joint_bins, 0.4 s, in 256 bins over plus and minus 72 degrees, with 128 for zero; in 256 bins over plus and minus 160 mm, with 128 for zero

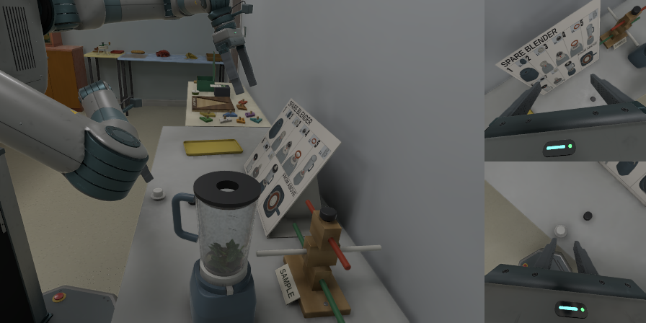R joints 61 -4 -104 122 -143 91 75, 318 187 111, 25 31 -92, 78 -63 0, 44. L joints 103 70 -96 123 -101 75 47, 583 365 360, 42 -7 -91, -15 -99 0, 128. Torso joints 788. Base. Camera 709 -596 550, -12 90 -42, 99 15 6

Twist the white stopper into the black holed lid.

125 126 126 119 125 123 125 88 128 128 128 128 128 128 128 255 128 128 128 128
